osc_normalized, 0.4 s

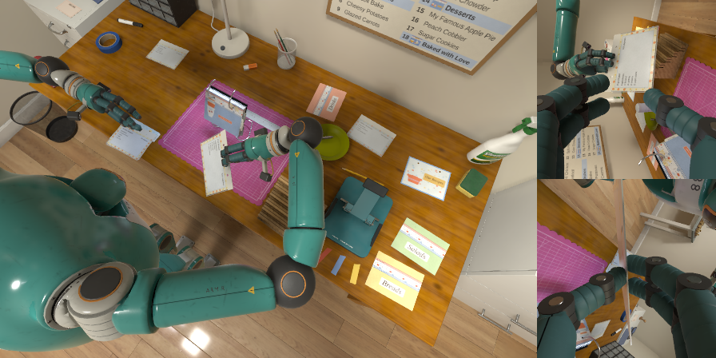R 396 -202 313, -43 68 -59, -53 34 78, 0, tips 0 -7 145, 12 6 146, -12 6 146. L 334 57 353, 7 -96 -28, -10 28 -96, 30, tips 0 24 145, 12 -23 147, -12 -23 146. Base. Camera 218 -458 948, 28 20 -94, 55 -83 -1

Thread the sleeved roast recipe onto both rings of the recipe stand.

[-0.091, 0.327, 0.007, 0.412, 0.471, -0.239, 1.00, 0.000, 0.000, 0.000, 0.000, 0.000, 0.000, 0.000, 0.000, 0.000, 0.000, 0.000, 0.000, 0.000, 0.000, 0.000, 0.53, 0.000, 0.000, 0.000, 0.000, 0.000, 0.000, 0.000, 0.000, 0.000, 0.000, 0.000, 0.000]
